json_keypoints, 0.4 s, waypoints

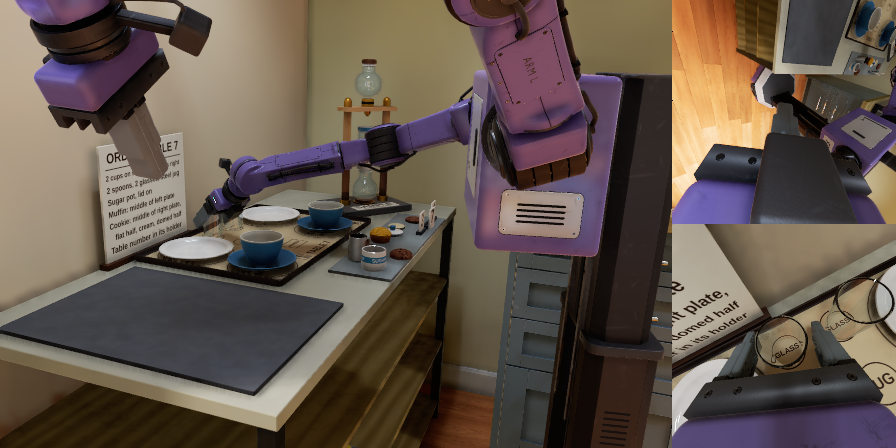R 754 -459 52, 63 -40 -67, -54 -84 0, 73. L 458 481 368, -7 -53 -85, -22 -82 53, 0. Base. Camera 201 1000 464, 15 -95 -26, -99 -16 2
{"right": {"points": [678.8, -411.0, 132.1, 779.3, -419.3, 52.0, 729.2, -498.2, 51.8]}, "left": {"points": [465.8, 544.5, 469.4, 455.5, 472.7, 373.3, 460.0, 489.1, 362.7]}, "base": [0.0, 0.0, 0.000]}

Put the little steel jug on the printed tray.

{"right": {"points": [649.3, -398.8, 192.1, 747.1, -403.8, 108.5, 694.7, -481.1, 104.0]}, "left": {"points": [465.6, 544.4, 469.5, 455.3, 472.5, 373.5, 459.9, 489.1, 362.7]}}
